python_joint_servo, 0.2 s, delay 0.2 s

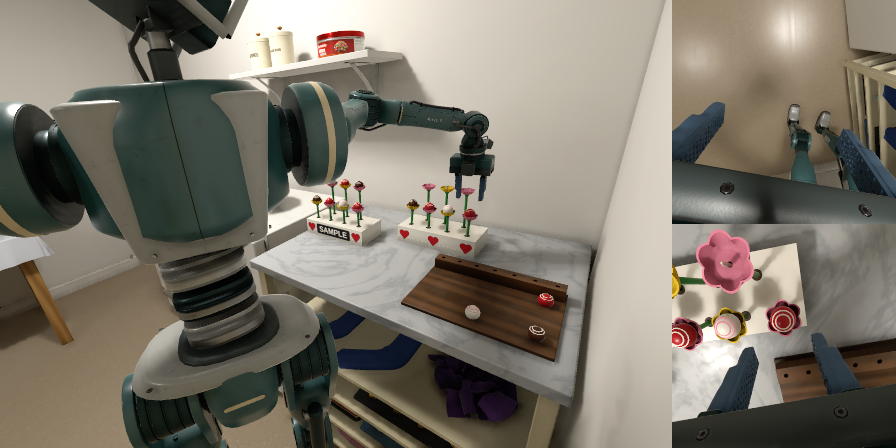R joints 97 38 99 82 -91 -75 -61, 170 -724 203, 7 -10 -99, -86 -51 -1, 53. L joints 82 58 -73 97 -93 100 -142, 473 317 269, 0 0 -100, 0 -100 0, 110. Torso joints 488. Base. Camera -513 -33 508, 87 -32 -38, -38 -92 -8
right.servo_j([1.698, 0.663, 1.719, 1.435, -1.590, -1.305, -1.068])
right.gripper.move(0.053)
left.servo_j([1.434, 1.018, -1.282, 1.695, -1.621, 1.751, -2.479])
left.gripper.move(0.110)
torso.move(0.488)
base.move(0.000, 0.000, 0.000)

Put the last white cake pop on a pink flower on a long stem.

right.servo_j([1.682, 0.664, 1.808, 1.772, -1.474, -1.240, -1.484])
right.gripper.move(0.041)
left.servo_j([1.435, 1.018, -1.282, 1.694, -1.620, 1.751, -2.480])
